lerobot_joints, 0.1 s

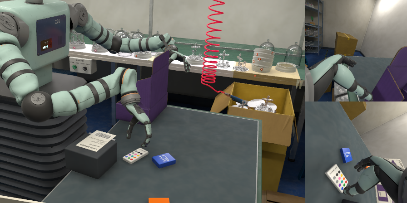R joints 49 33 -46 97 63 -133 112, 525 -198 896, -11 -28 -95, 93 -37 0, 57, tips 12 4 105, 17 74 105, 3 74 105. L joints 18 53 -1 91 119 -64 35, 517 307 995, 1 -87 -49, -100 -1 0, 81, tips 13 10 103, 18 -88 105, 3 -89 106. Torso joints 281. Base. Camera 842 -1044 1416, -28 88 -39, 95 32 4
{"right_j1.pos": 49.1, "right_j2.pos": 33.0, "right_j3.pos": -46.0, "right_j4.pos": 96.6, "right_j5.pos": 62.7, "right_j6.pos": -133.2, "right_j7.pos": 112.3, "right_grip.pos": 71, "right_thumb_x.pos": 12.4, "right_thumb_y.pos": 4.4, "right_thumb_z.pos": 104.8, "right_index_x.pos": 17.5, "right_index_y.pos": 74.0, "right_index_z.pos": 105.3, "right_middle_x.pos": 3.4, "right_middle_y.pos": 74.2, "right_middle_z.pos": 105.1, "left_j1.pos": 18.3, "left_j2.pos": 52.9, "left_j3.pos": -0.8, "left_j4.pos": 91.0, "left_j5.pos": 119.5, "left_j6.pos": -63.5, "left_j7.pos": 35.3, "left_grip.pos": 100, "left_thumb_x.pos": 12.8, "left_thumb_y.pos": 10.2, "left_thumb_z.pos": 103.3, "left_index_x.pos": 17.7, "left_index_y.pos": -87.7, "left_index_z.pos": 104.7, "left_middle_x.pos": 3.3, "left_middle_y.pos": -89.1, "left_middle_z.pos": 105.6, "t1.pos": 281.1, "forward.pos": 0.0, "left.pos": 0.0, "turn_left.pos": 0.0}

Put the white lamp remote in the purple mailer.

{"right_j1.pos": 47.7, "right_j2.pos": 32.1, "right_j3.pos": -49.3, "right_j4.pos": 93.0, "right_j5.pos": 56.9, "right_j6.pos": -126.1, "right_j7.pos": 110.5, "right_grip.pos": 71, "right_thumb_x.pos": 12.4, "right_thumb_y.pos": 4.2, "right_thumb_z.pos": 104.8, "right_index_x.pos": 17.4, "right_index_y.pos": 74.2, "right_index_z.pos": 105.3, "right_middle_x.pos": 3.5, "right_middle_y.pos": 74.4, "right_middle_z.pos": 105.2, "left_j1.pos": 18.3, "left_j2.pos": 52.9, "left_j3.pos": -0.8, "left_j4.pos": 91.0, "left_j5.pos": 119.5, "left_j6.pos": -63.5, "left_j7.pos": 35.4, "left_grip.pos": 100, "left_thumb_x.pos": 12.9, "left_thumb_y.pos": 10.5, "left_thumb_z.pos": 103.6, "left_index_x.pos": 17.7, "left_index_y.pos": -89.6, "left_index_z.pos": 104.8, "left_middle_x.pos": 3.4, "left_middle_y.pos": -89.3, "left_middle_z.pos": 105.5, "t1.pos": 281.0, "forward.pos": 0.0, "left.pos": 0.1, "turn_left.pos": 0.0}
